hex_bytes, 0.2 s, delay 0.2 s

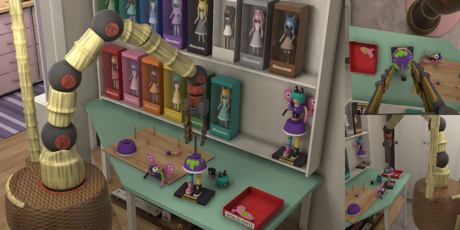R 89 1010 1854, 0 100 0, -87 0 49, 48. Base. Camera 2064, 0 44 90, 100 1 0

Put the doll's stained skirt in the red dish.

7FE7FF901800800800A24800800800
